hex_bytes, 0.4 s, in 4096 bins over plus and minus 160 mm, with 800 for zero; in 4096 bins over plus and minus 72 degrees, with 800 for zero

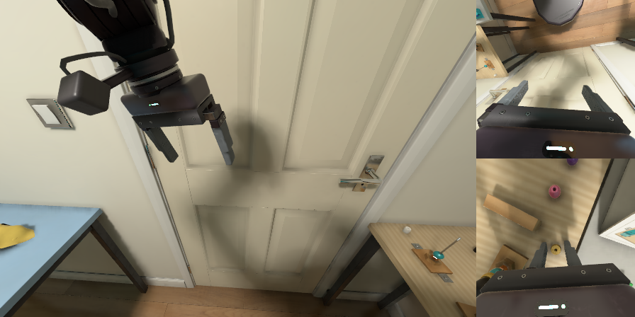R 666 535 27, 26 96 10, 35 0 -94, 34. L -71 144 239, 23 96 16, -93 17 32, 110. Base. Camera 550, 0 53 85, 100 0 0

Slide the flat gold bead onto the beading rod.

7FF7F8804800800800D5F800800800800800800000800800800
